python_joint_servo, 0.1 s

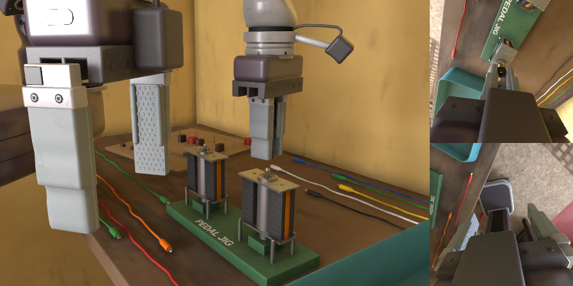R joints -16 -10 40 110 0 40 16, 332 -114 211, 0 0 -100, 0 -100 0, 94. L joints -5 12 27 108 0 33 162, 395 158 167, -1 0 -100, 40 92 0, 16. Torso joints 760. Base. Camera 470 -338 304, -28 93 -25, 96 29 -1
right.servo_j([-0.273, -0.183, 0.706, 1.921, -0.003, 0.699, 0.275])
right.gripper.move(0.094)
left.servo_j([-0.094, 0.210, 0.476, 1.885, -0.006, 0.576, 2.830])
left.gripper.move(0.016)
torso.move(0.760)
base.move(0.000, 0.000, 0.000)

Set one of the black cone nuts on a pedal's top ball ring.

right.servo_j([-0.272, -0.184, 0.706, 1.922, -0.001, 0.699, 0.273])
left.servo_j([-0.104, 0.222, 0.484, 1.879, 0.002, 0.554, 2.844])
left.gripper.move(0.000)
base.move(0.000, 0.000, -0.001)
